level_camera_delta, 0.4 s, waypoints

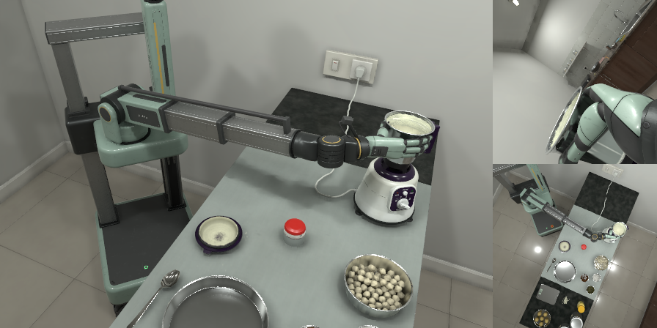R 451 623 939, 66 -3 75, 75 0 -66, 96, tips 12 -9 123, 20 115 118, 2 111 124, -14 110 119. Camera 914, 1 63 78, 100 -2 0

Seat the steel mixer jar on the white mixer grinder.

R500519499500500500496t505552500i499471508m502475502r501496501
